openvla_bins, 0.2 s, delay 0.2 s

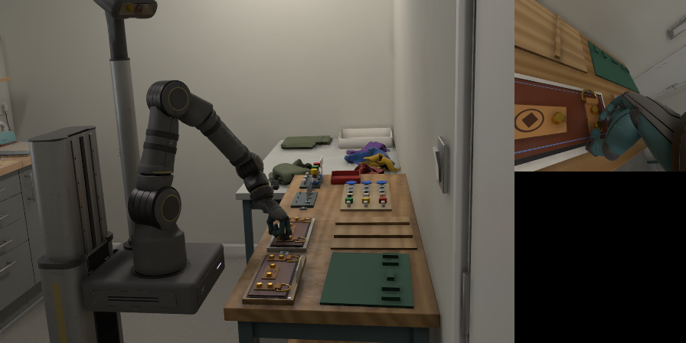R 60 184 1581, 6 97 22, 57 15 -81, 9, tips 14 24 90, 15 54 92, 6 36 59. Base. Camera 546, -6 -97 -22

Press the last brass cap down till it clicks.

128 124 127 128 128 128 29 128 128 128 128 128 128 127 128 129 128 128 128
